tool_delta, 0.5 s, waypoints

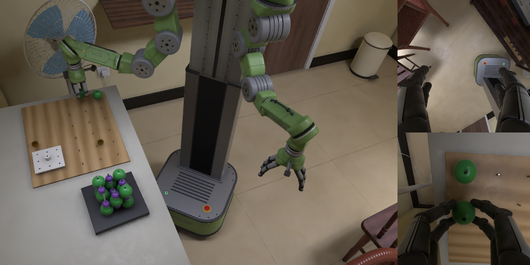R -458 1108 1213, 0 100 0, 47 0 -88, 24, tips 19 -20 146, 18 20 146, -18 20 146, -18 -20 146. L 384 1005 720, 0 100 0, -93 0 37, 126, tips 18 74 147, 18 -74 147, -18 -74 147, -18 74 147. Base. Camera 1993, 6 74 67, 100 -8 0

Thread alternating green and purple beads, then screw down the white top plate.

R462592443500500500486t499511496i500484494m500482493r500517494 L500500500 B500500500
